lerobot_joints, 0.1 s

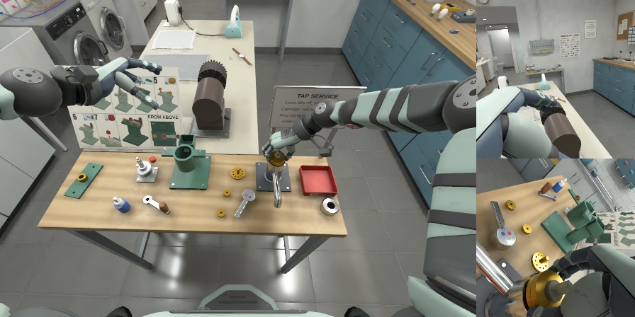R joints 124 19 15 89 -19 -37 -83, 523 -123 120, 1 1 -100, 5 100 1, 41, tips 14 12 104, 20 65 105, 5 66 105, -8 35 48. L joints 147 69 51 118 28 -2 -14, 527 182 373, 24 -73 -64, -97 -10 -24, 81, tips 13 11 103, 20 -89 104, 5 -89 105, -8 -34 55. Torso joints 819. Base. Head 0 53. Camera 129 1 644, 60 0 -80, 0 -100 0
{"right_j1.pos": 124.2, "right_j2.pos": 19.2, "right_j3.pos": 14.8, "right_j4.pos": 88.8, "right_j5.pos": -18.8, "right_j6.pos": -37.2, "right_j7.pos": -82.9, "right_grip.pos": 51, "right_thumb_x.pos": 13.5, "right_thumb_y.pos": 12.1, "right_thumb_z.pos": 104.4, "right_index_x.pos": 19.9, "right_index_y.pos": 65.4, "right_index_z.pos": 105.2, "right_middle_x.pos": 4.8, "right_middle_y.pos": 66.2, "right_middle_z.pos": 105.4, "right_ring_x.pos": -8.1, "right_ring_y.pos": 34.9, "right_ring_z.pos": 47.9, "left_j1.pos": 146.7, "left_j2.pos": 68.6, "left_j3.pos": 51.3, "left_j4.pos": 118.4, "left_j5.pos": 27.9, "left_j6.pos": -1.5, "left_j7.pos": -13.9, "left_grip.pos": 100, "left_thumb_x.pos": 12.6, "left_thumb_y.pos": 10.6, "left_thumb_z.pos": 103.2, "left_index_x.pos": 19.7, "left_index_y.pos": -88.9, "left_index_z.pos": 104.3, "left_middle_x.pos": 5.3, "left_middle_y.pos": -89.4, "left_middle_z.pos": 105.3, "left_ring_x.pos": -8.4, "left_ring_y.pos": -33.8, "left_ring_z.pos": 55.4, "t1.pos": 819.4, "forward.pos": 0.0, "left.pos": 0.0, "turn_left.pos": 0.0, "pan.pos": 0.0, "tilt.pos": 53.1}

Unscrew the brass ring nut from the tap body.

{"right_j1.pos": 124.6, "right_j2.pos": 19.5, "right_j3.pos": 14.8, "right_j4.pos": 89.5, "right_j5.pos": -18.1, "right_j6.pos": -35.9, "right_j7.pos": -81.2, "right_grip.pos": 51, "right_thumb_x.pos": 12.6, "right_thumb_y.pos": 12.3, "right_thumb_z.pos": 104.4, "right_index_x.pos": 19.9, "right_index_y.pos": 66.4, "right_index_z.pos": 105.2, "right_middle_x.pos": 4.8, "right_middle_y.pos": 67.2, "right_middle_z.pos": 105.4, "right_ring_x.pos": -8.1, "right_ring_y.pos": 34.9, "right_ring_z.pos": 47.8, "left_j1.pos": 146.8, "left_j2.pos": 68.6, "left_j3.pos": 51.4, "left_j4.pos": 118.6, "left_j5.pos": 28.0, "left_j6.pos": -1.5, "left_j7.pos": -13.9, "left_grip.pos": 100, "left_thumb_x.pos": 12.6, "left_thumb_y.pos": 10.3, "left_thumb_z.pos": 103.3, "left_index_x.pos": 19.3, "left_index_y.pos": -89.0, "left_index_z.pos": 104.3, "left_middle_x.pos": 4.9, "left_middle_y.pos": -89.5, "left_middle_z.pos": 105.3, "left_ring_x.pos": -8.6, "left_ring_y.pos": -33.8, "left_ring_z.pos": 55.2, "t1.pos": 819.5, "forward.pos": -0.1, "left.pos": 0.0, "turn_left.pos": 0.0, "pan.pos": 0.0, "tilt.pos": 53.1}
